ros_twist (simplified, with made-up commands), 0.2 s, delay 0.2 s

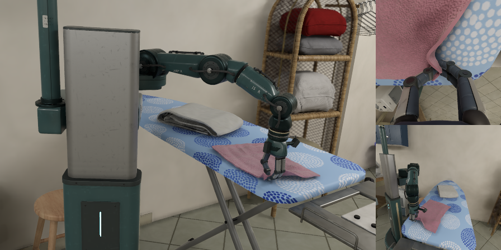R -116 -507 916, 6 4 -100, -88 -47 -7, 0, tips 0 -6 120, 10 5 122, -10 6 122. Camera -1167 -163 1385, 95 -8 -29, -6 -100 6

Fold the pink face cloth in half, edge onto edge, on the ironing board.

twist: {linear: {x: 0.070, y: -0.008, z: 0.066}, angular: {x: -0.07, y: 0.14, z: -0.43}}
gripper: {position: 0.000}
thumb: {thumb_x: 0.000, thumb_y: -0.011, thumb_z: 0.006}
index: {index_x: 0.000, index_y: 0.010, index_z: 0.006}
middle: {middle_x: 0.000, middle_y: 0.011, middle_z: 0.004}
